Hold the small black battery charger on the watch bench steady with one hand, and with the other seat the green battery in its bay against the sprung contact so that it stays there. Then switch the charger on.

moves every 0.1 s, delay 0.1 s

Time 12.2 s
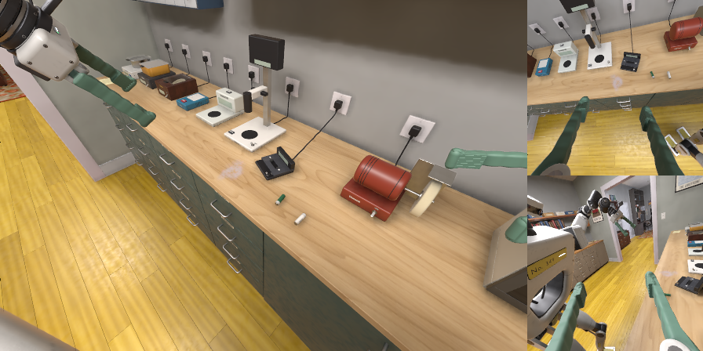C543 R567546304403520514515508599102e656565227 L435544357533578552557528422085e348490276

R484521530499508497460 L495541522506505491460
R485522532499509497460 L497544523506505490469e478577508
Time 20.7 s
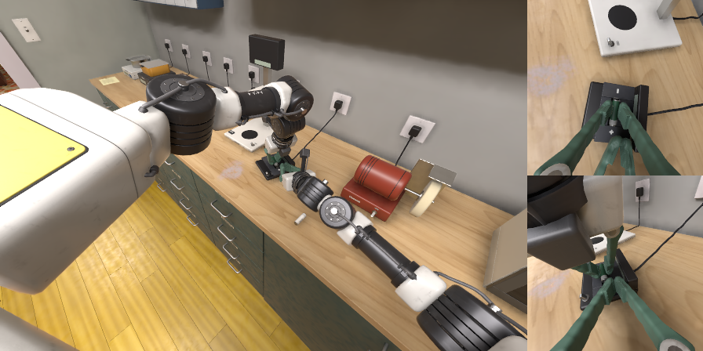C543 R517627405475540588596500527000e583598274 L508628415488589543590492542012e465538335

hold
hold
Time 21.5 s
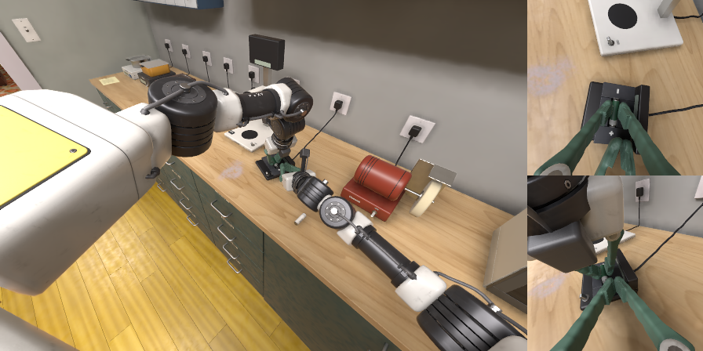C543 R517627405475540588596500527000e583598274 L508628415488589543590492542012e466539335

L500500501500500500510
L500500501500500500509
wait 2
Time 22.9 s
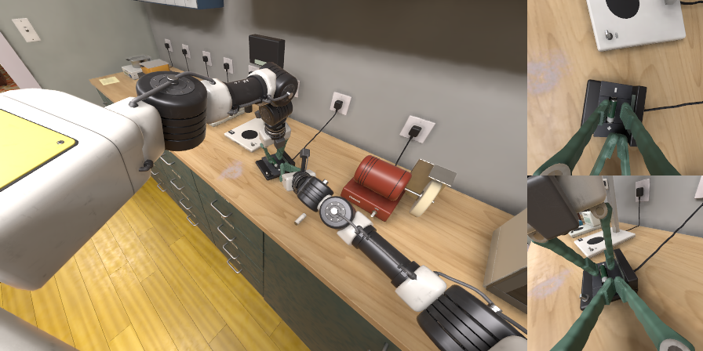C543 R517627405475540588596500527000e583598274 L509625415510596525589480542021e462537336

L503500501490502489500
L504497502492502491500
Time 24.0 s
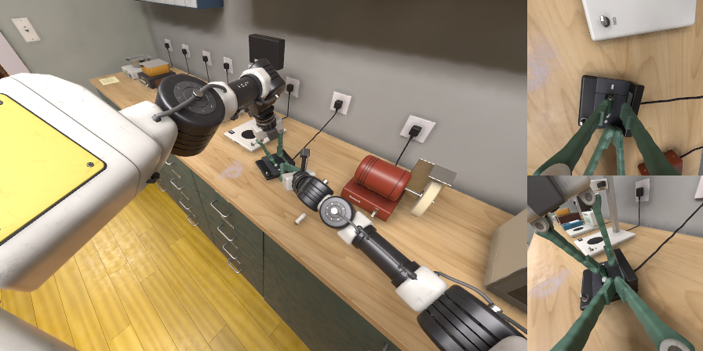C543 R517627405475540588596500527000e583598274 L510624415522597513587474542021e467538334

L499501500
L499502500
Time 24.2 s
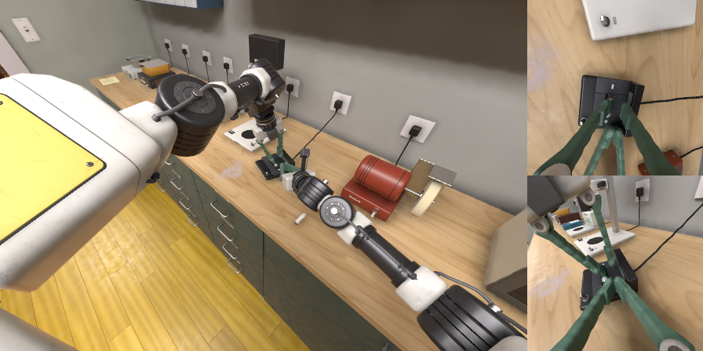C543 R517627405475540588596500527000e583598274 L509624415522597513587474542020e467538334

L499503501
L500506500
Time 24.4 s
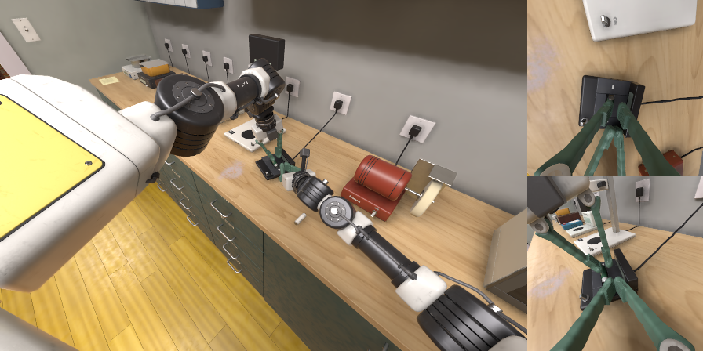C543 R517627405475540588596500527000e583598274 L509625415522597513587474542000e467538334

L501508500
L501510500
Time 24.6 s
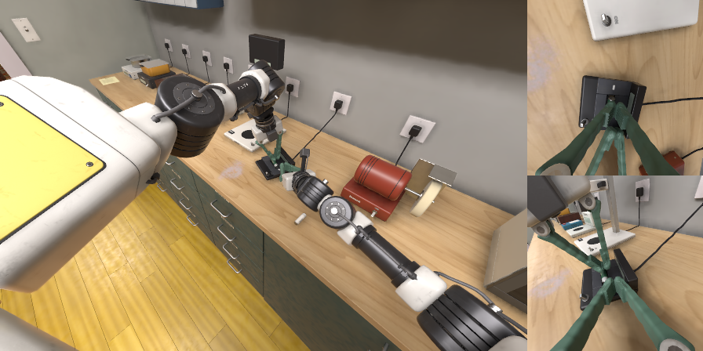C543 R517627405475540588596500527000e583598274 L509626415522597514587474542000e467539334

L500511500
L500513501
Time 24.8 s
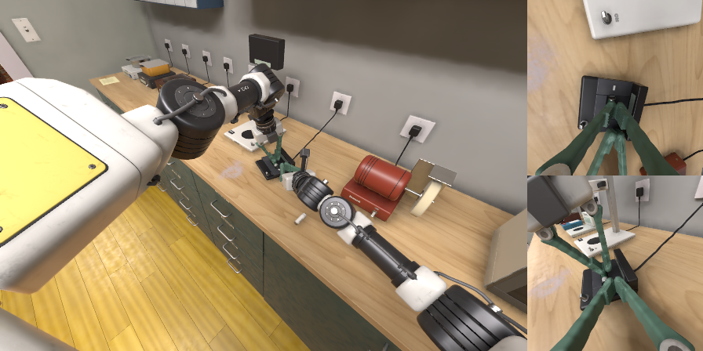C543 R517627405475540588596500527000e583598274 L509628415522597513587474542000e467540334

L500512501
L499512501
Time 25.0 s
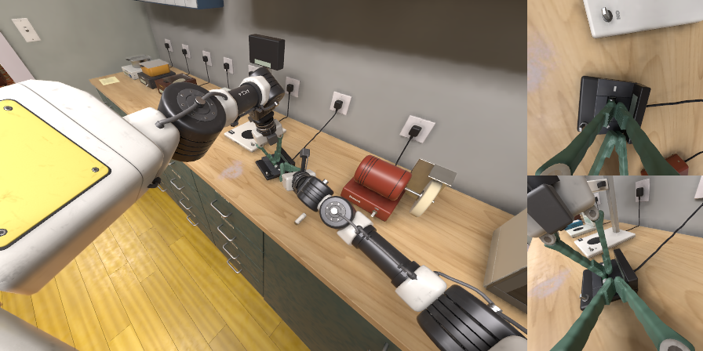C543 R517627405475540588596500527000e583598274 L510629416523596514587474542000e467541335

hold
L499507501
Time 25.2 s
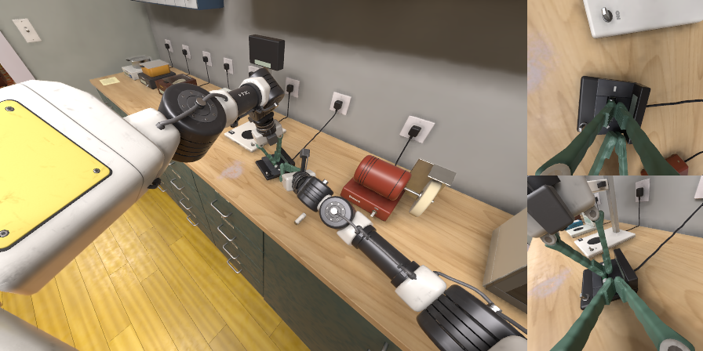C543 R517627405475540588596500527000e583598274 L510629416523596514587474542000e467542335

L499502500
L499501500
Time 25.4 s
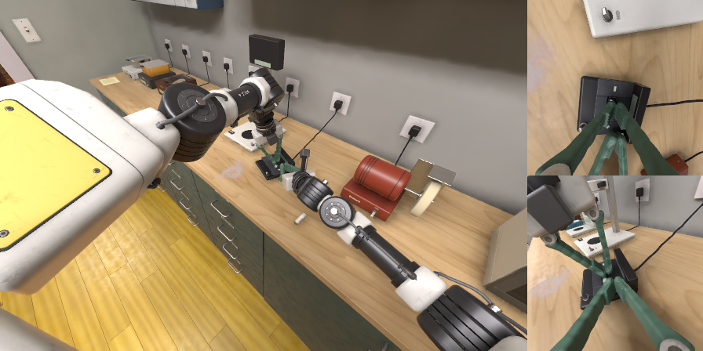C543 R517627405475540588596500528000e583598274 L509628415522597513587474542000e467541334

hold
L500501501
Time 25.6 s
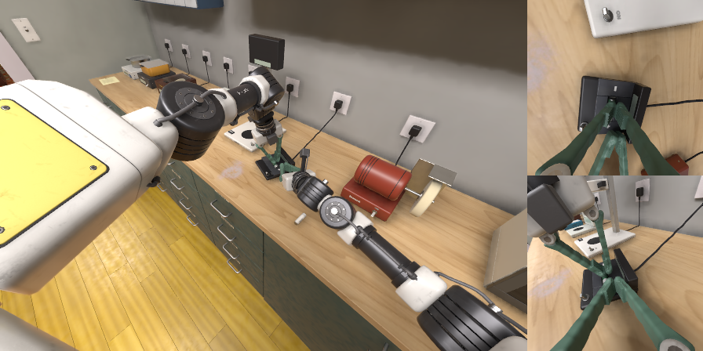C543 R517627405475540588596500528000e583598274 L509628415522597513587474542000e467541334

hold
hold
L500494501500500500537
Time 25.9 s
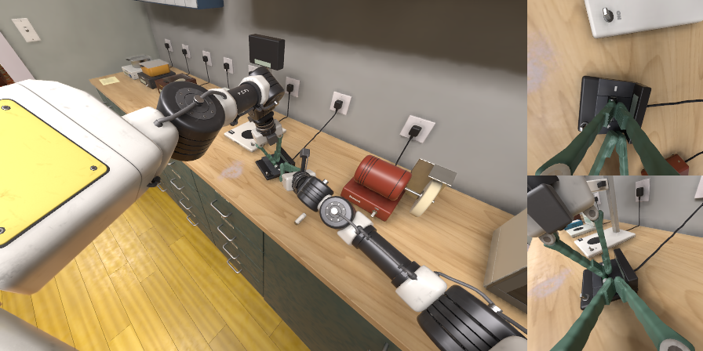C543 R517627405475540588596500528000e583598274 L509628415522597513587474542000e467541334

L499489499500500501500
L497493496501499502500
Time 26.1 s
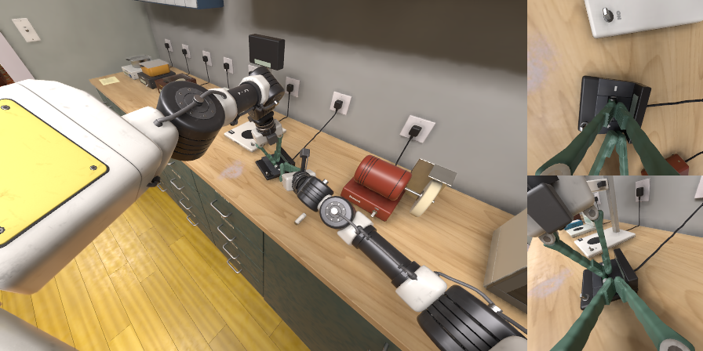C543 R517627405475540588596500528000e583598273 L509627415522597514587474542006e466539334

L496498493502499503500
L495498492502500503500
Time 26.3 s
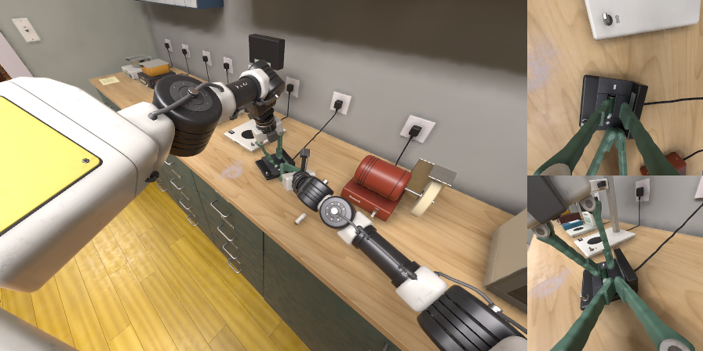C543 R517627405475540588596500528000e583598274 L509626414520597515587475542033e463537336

L495497492502500503500
L496498491502500503500
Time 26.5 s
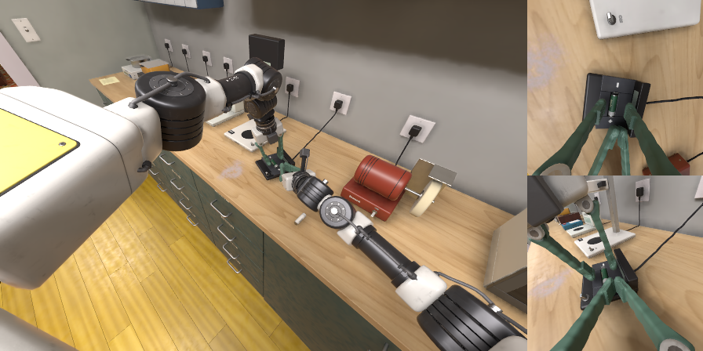C543 R517627405475540588596500528000e583598273 L508625412518597517588477542037e456536338

L496499492502499503500
L496500492502499503500
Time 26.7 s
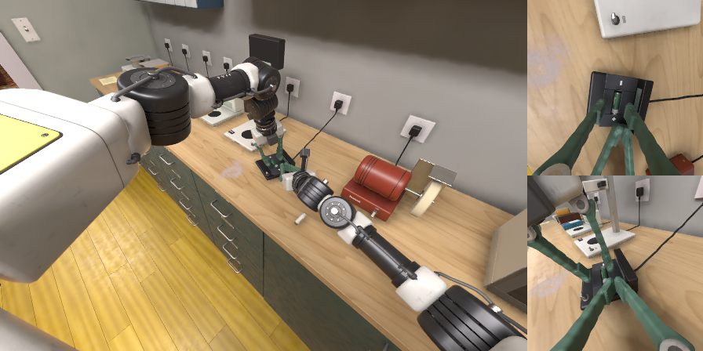C543 R517627405475540588596500528000e583598274 L507624410515597519588478542037e451535340

L493502487503499505500
L490503480504499507500
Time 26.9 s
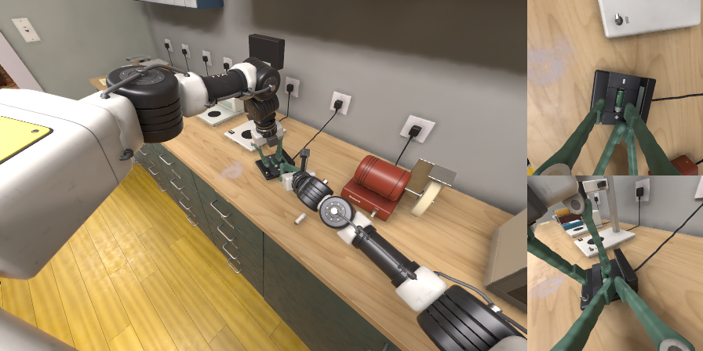C543 R517627405475540588596500528000e583598274 L506624408513597520588479542037e447535340

L489506479505498507500
L493513487
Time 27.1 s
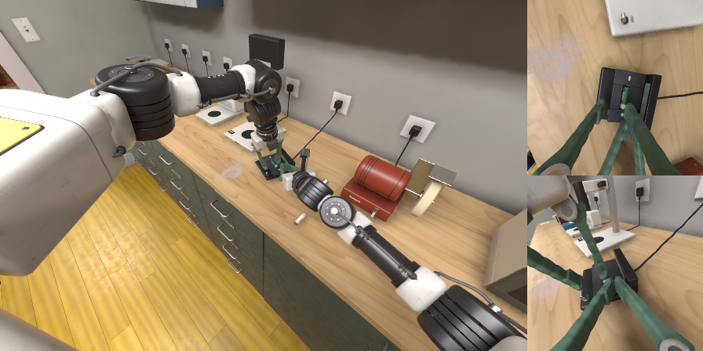C543 R517627405475540588596500528000e583598274 L503625402506597525589483543037e442535341

L497517496
L499516500499500501500
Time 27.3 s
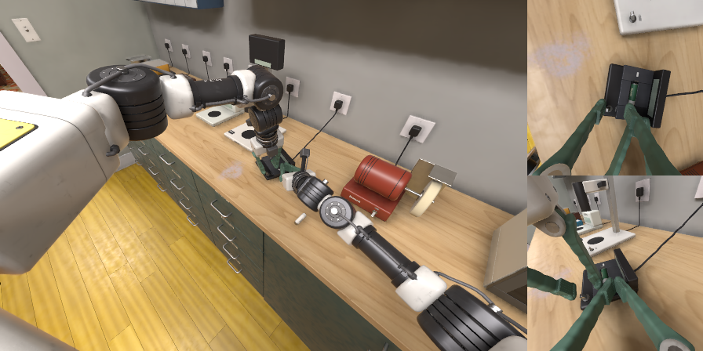C543 R517627405475540588596500527000e583598274 L503628401505596526589484543037e441537342

L501511500
hold
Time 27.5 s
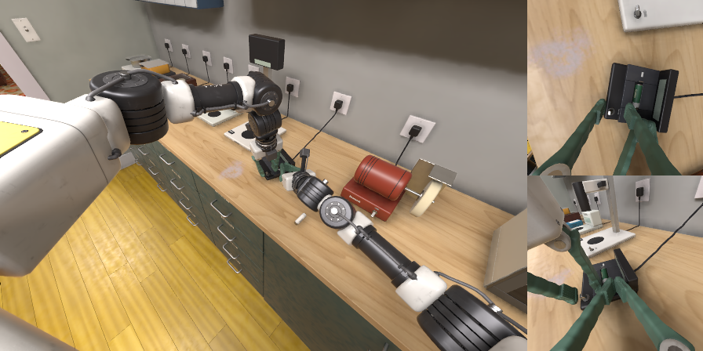C543 R517627405475540588596500528000e583598274 L503630401505596526589484543037e442537341

hold
L504506501499501500486
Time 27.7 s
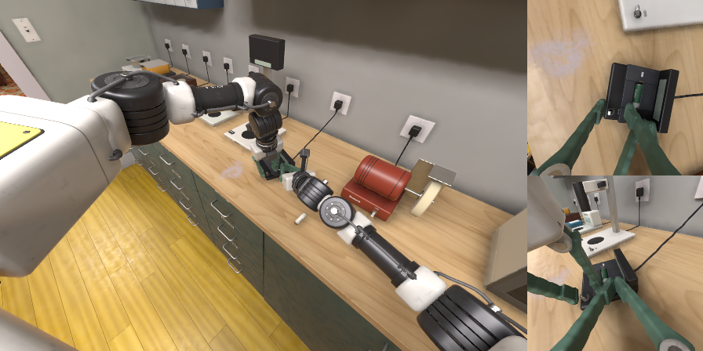C543 R517627405475540588596500527000e583598274 L503630402505596526589484543037e442538342

L507505502
L506505502499500501500
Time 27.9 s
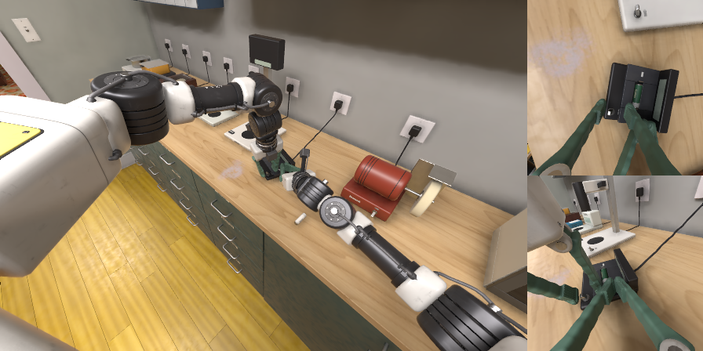C543 R517627405475540588596500527000e583598274 L504630402506596526589483543037e443538341

hold
hold
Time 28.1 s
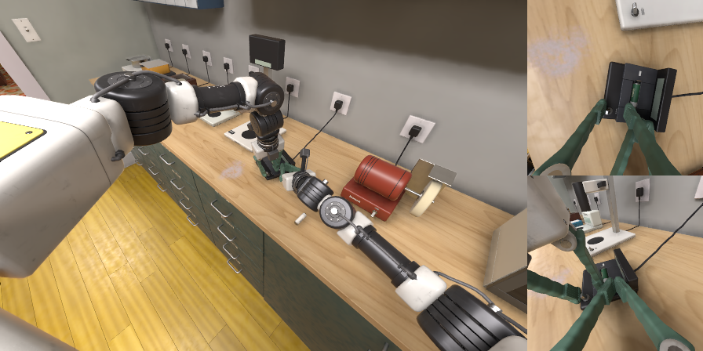C543 R517627405475540588596500527000e583598274 L504630402505597525589484543030e444538341

L502506501
hold
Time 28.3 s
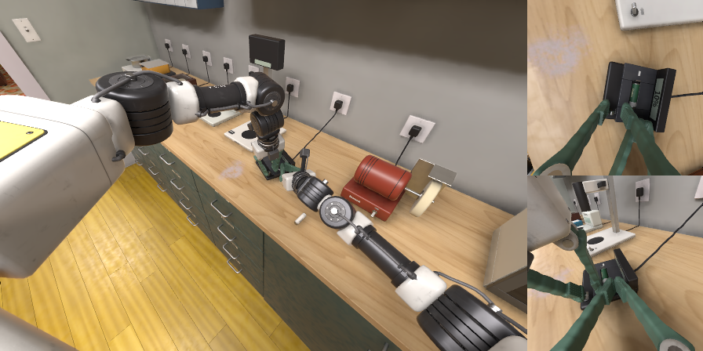C543 R517627405475540588596500527000e583598274 L504630402505597525589484543023e444538341

hold
hold
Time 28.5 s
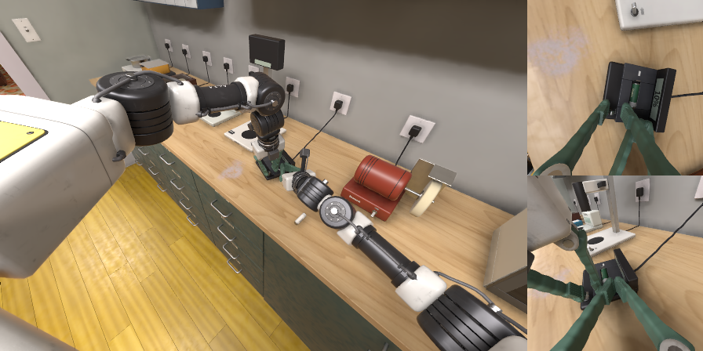C543 R517627405475540588596500527000e583598274 L504630402505597525589484543023e444538341

hold
R501495497499500500510 L501500500
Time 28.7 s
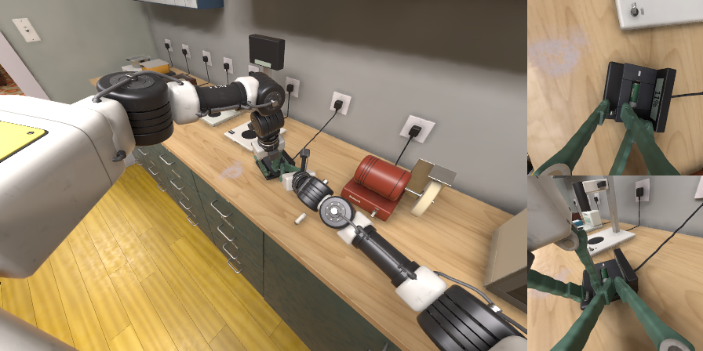C543 R517627405475540588596500527000e583598274 L504630402505597525589484543023e444538341

R503486491499500500507 L500493500
R506475480 L499481497501500500500
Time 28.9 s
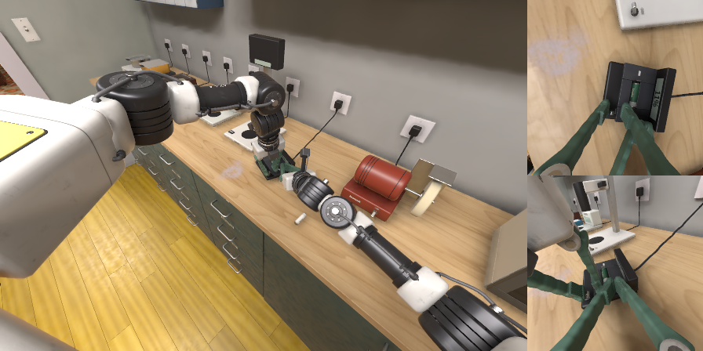C543 R518624403475541588596500527002e585598272 L504629401505597525589484543023e444537340

R507470468e522509483 L496471492503501498500
R507469463 L493467484505501496500
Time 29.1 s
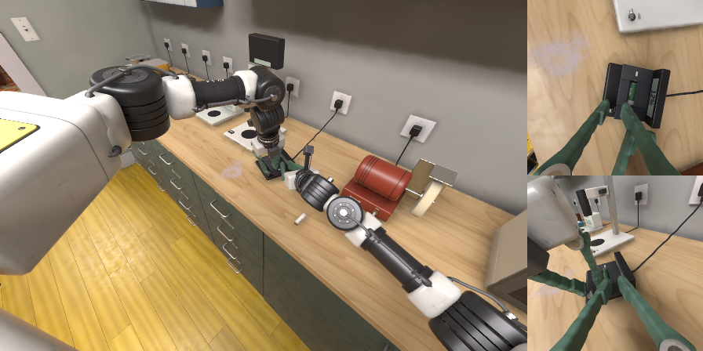C543 R519618397475541588596501527013e590600269 L503623400506596527589483542023e439534341

R507473464 L489467480506501495500
R507479471 L489471480506501495500
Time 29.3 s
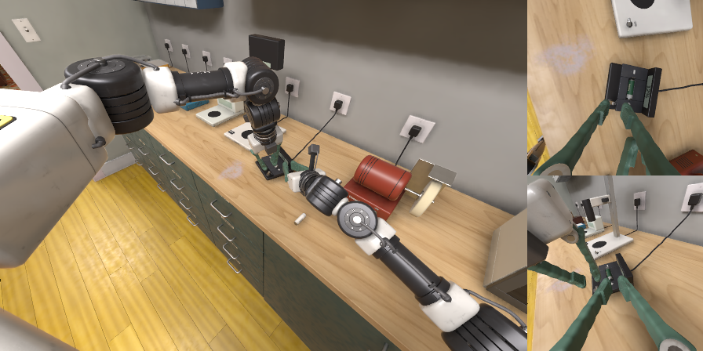C543 R521612389475541588596500527013e595602266 L502616396510594532589477541023e430531342

R505485479 L490473482506501496500e466477498
R503491488500500500500 L493479485504501497500e476474497
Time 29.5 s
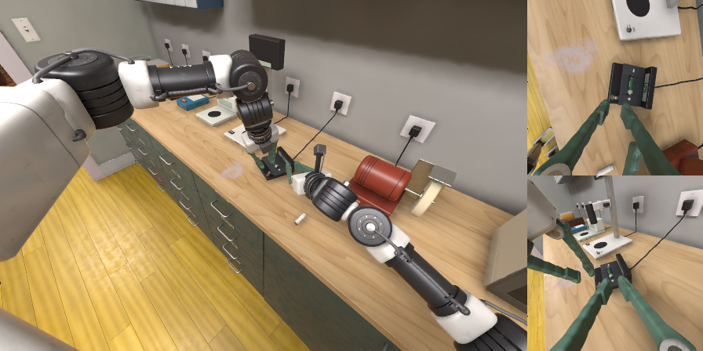C543 R522609384475541588596500527013e598603263 L500610392513592537588472539023e423527341

L495485489502500498500e484481497
R500501499 L496495494501500499500
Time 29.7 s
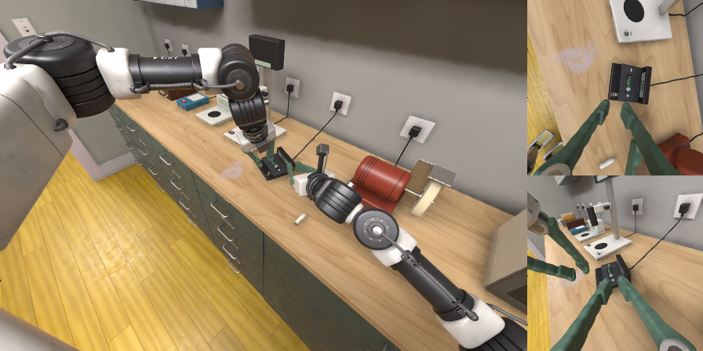C543 R523608383475541588596500527013e598603263 L498607389514591539588470538023e419523341

L499497499
hold
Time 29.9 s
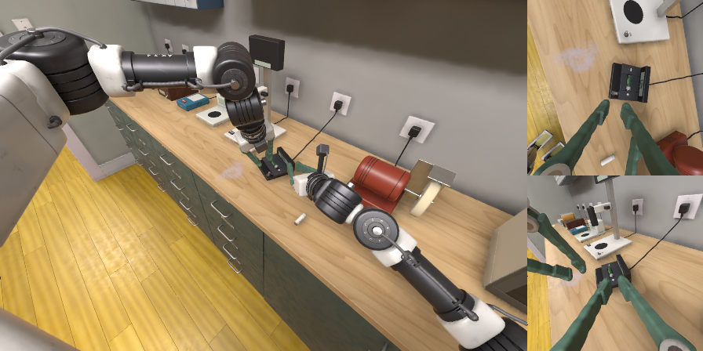C543 R523608383475541588596500527013e598603263 L498607389515591539588469537023e418523341

hold
hold
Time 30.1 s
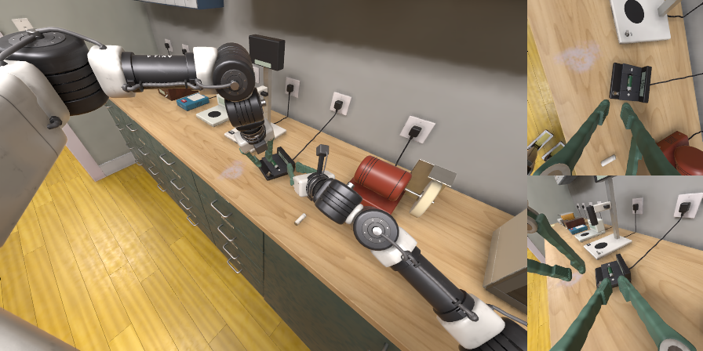C543 R523608383475541588596500527013e598603263 L498607389515591539588469537023e418523341

hold
hold
